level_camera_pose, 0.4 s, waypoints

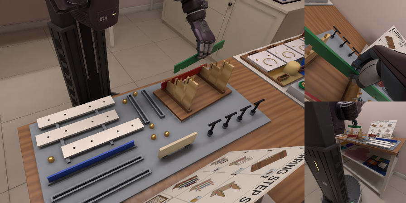R 209 394 635, 0 100 0, 61 0 -80, 3, tips 12 32 103, 19 46 105, 3 48 105, -11 48 102, -24 58 92. Base. Camera 1399, 5 72 69, 100 -8 0
R552599409500600500561500420003t500500500i500500500m500500500r500500500l500500500 B500500500

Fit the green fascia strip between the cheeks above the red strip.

R554623411495600495557499418000t500503499i500498499
